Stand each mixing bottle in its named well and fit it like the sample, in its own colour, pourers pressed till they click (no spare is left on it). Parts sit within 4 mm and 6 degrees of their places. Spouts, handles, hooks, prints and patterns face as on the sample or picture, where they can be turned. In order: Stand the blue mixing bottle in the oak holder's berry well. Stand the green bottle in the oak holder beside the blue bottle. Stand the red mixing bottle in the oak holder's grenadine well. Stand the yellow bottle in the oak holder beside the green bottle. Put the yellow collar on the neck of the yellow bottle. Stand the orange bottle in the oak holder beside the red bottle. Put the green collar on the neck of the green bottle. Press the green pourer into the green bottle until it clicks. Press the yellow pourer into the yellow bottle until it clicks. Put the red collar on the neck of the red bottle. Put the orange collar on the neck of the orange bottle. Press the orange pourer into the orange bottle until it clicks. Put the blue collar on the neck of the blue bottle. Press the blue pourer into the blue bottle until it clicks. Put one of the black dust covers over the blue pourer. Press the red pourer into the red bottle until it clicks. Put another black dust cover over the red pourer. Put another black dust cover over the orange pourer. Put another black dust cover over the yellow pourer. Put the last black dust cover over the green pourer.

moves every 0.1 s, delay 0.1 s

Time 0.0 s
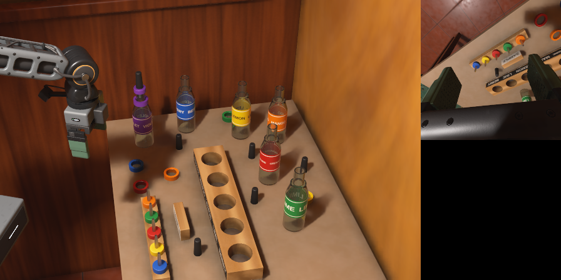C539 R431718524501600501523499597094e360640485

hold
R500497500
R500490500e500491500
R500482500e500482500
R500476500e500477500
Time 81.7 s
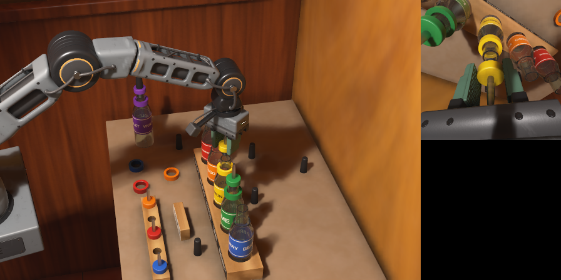C539 R509735539501600501422500563033e431660515

hold
hold
R500504500
R500508499
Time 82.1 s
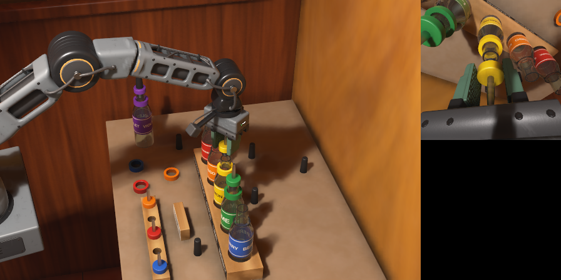C539 R509736539501600501422500563033e431660515

R500511499
R500512500
R500512500
R500512500
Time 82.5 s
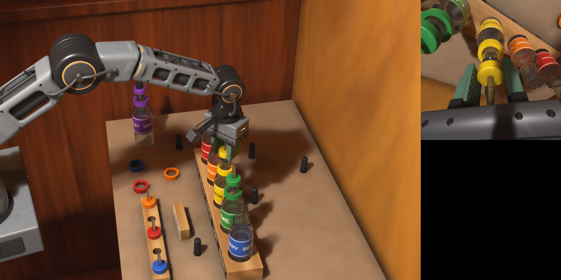C539 R509741539501600501422500563033e432662515

R500514500
R500515500
R500517500
R500521500
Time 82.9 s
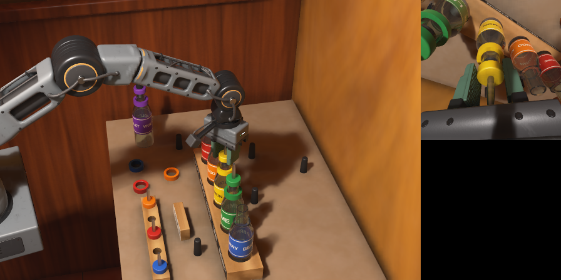C539 R509743539502600501422501563033e433663515

R500522500
hold
hold
R500514499
R500507500
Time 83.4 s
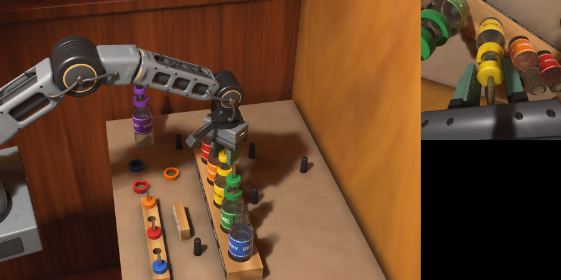C539 R509743539502600501422501563033e433663515

R499501500
R499497500
R499496500500500500500
hold
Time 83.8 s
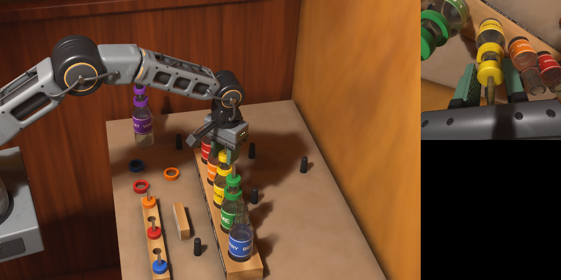C539 R509743539501600501422500563033e433662515

hold
hold
R501500500
R500502500500500500523
hold
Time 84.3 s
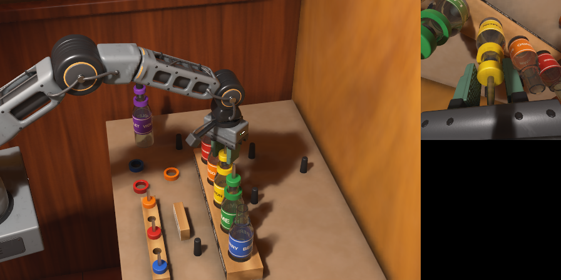C539 R509743539502600501422501563033e433662515

hold
hold
hold
hold
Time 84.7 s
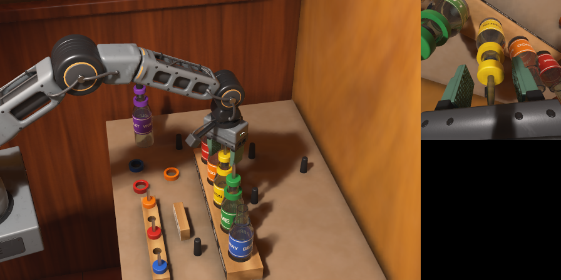C539 R509743539502600501422501563056e433662515

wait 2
R500494499500500500508
R500486499
R496476495500499500500
R490473491500498500500
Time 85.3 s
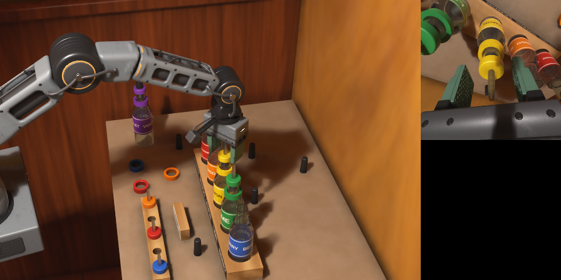C539 R508737539501600501422501562056e431659515

R481479485500497500500
R473490484500496500500
R466503492500494500500
R462513503499493500500
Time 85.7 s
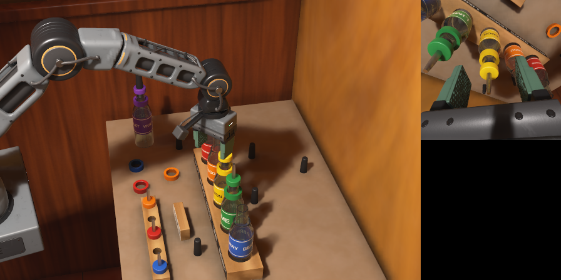C539 R498732533502600501418501558064e422648511

R461522515499493501500
R462527523500494501500
R464531526500494501500
R466533527500494500500
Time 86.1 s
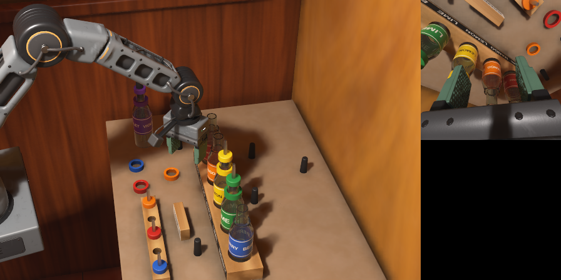C539 R483742540501600501414501551064e418644514

R468535525500493500500
R469537524500493500500
R469537523500493501500
R469537523500494501500
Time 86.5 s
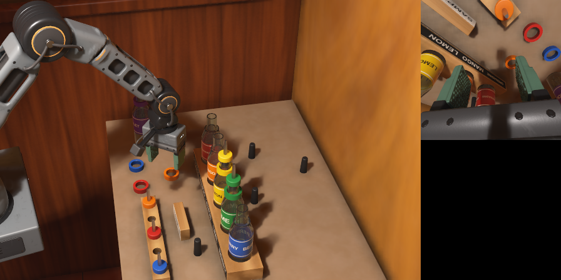C539 R468759552501600500409501541064e417647523

R468536524500495500500
R468536524501495500500
R472536522501496500500
R478536517500497500500
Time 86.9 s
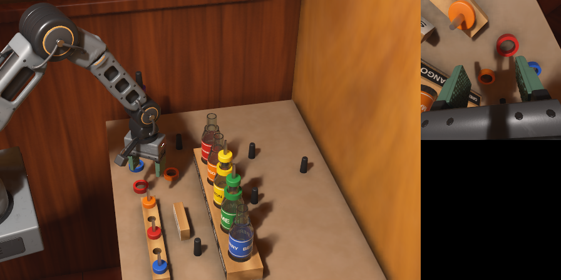C539 R456772560501600501406501535064e417652530

R486530511
R494520505
R499509501
hold
